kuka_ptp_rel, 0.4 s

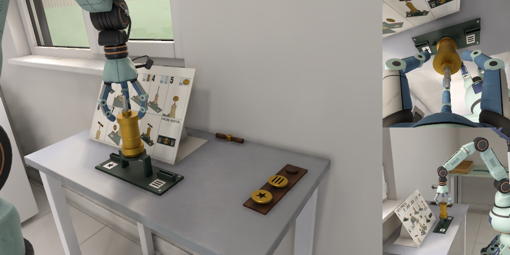R joints -14 17 105 -3 51 160, 440 114 195, 0 0 -100, -81 -59 0, 69, tips 0 -42 146, 37 21 146, -36 22 146. Torso joints 269. Base. Camera -165 -443 470, 79 47 -39, 48 -88 -8

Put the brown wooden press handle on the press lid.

PTP_REL {A1 2.46, A2 -4.33, A3 -3.75, A4 0.89, A5 6.89, A6 -9.18}
GRIP(69.2)
